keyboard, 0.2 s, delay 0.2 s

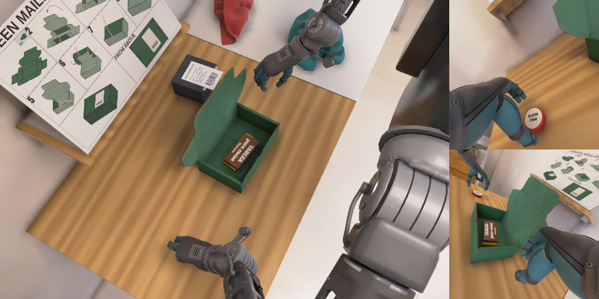R 100 1000 677, -14 99 -2, -95 -14 -27, 31, tips 15 24 124, 21 70 125, 4 70 125, -13 70 122. L -126 1077 204, -13 99 5, 93 14 -34, 76, tips 15 -1 124, 24 -92 126, 7 -92 125, -10 -40 66. Base. Camera 1138, -4 91 42, 100 4 0

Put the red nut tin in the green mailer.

R> x1 L> a3 f13 w1 k1 l1 z6
